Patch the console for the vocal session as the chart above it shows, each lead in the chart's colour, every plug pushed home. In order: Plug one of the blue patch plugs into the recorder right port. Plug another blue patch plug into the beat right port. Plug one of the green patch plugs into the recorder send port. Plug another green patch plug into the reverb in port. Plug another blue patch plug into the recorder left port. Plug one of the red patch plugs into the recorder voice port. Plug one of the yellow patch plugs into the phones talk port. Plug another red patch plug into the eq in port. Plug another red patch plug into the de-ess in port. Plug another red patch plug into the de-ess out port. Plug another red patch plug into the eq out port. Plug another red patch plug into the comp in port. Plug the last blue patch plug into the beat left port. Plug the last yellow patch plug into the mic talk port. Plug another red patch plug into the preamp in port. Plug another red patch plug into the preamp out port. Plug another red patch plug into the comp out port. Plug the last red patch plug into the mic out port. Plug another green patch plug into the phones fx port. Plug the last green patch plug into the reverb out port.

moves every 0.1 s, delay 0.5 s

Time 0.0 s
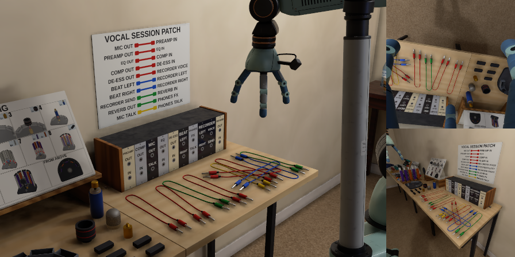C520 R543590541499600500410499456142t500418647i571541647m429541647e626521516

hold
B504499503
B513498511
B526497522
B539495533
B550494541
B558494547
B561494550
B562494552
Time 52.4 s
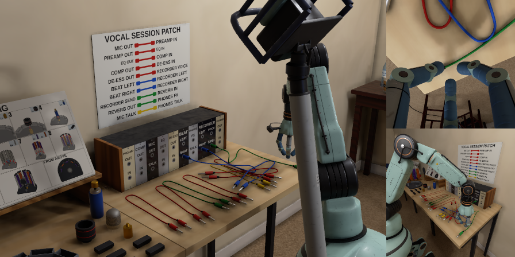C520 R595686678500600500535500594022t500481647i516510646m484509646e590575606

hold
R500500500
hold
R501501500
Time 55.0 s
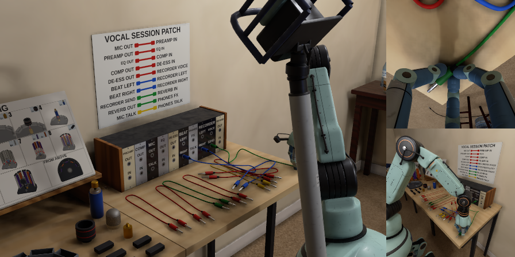C520 R603696675500600500550500587006t500486646i508508644m497508642e592577610

R500497501
R500492500t500527483i477480478m515479484
R499487500500499500500t501522487i484483485m508482490
R498483501500494500500m507482491
R497479502500487500500t501525486
R495475503499478500500t501525485i484483486m506482491
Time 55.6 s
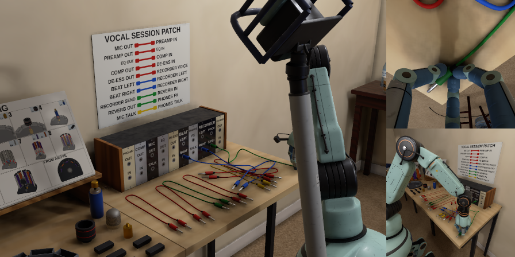C520 R603696675500600500550500587006t500485646i508507644m496507643e592577610

R492472506500470500500
R485472508500462500500t501529482i482481483m509480489
R478473511499457500500t501531479i479479480m512478486
R472478514499455500500t501534476i477478476m515477482
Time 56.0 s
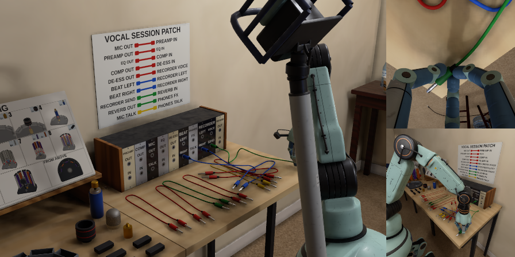C520 R602690676500600500544500590006t500485646i508507644m496507643e592574606

R468484515500455501500t501532477m515476482
R465489515500455501500t501530480
R463493516499454500500t501530480i478478477m514476483
R463498516500455500500
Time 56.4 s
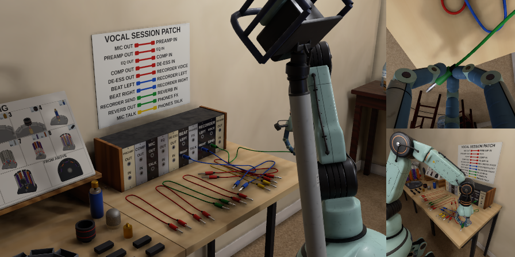C520 R597678678500600500496500600006t500485646i508507644m495507643e590573602

R463501516500454501500
R463503515500455501500t501531480i479478478m513476484
R463505516500454501500
R464508517500454501500t501531479m512475484
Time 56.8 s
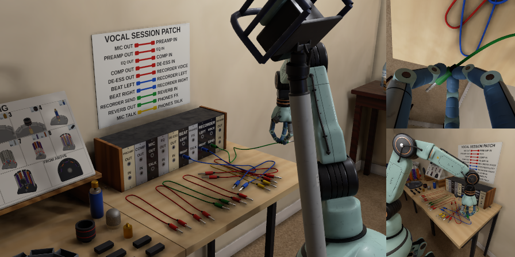C520 R583671685500600500434500575006t500485646i507506644m495506643e586575606

R465510517500455501500
R467512516500456501500
R468513516500456501500t501531479i481478479m512475484
R471514515500460500500
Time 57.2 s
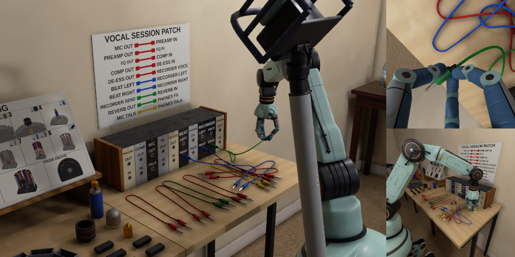C520 R567671692500600500401501516006t500485646i507506644m495506643e581581612

R475514514501466500500
R479514513501474501500t501531478i482478480m511475484
R484513511500483501500
R488511509500491501500t501530480i485478483m508477487
